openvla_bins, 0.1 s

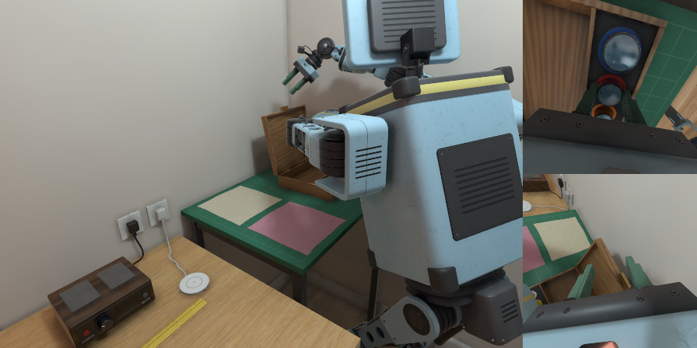R 118 -372 1258, -70 64 32, -43 -73 53, 56. L 368 -24 1319, 6 93 37, 75 20 -63, 43. Base. Camera 1411, -6 -93 -37

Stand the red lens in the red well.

128 128 128 128 128 128 130 128 128 128 128 128 128 129 128 128 128
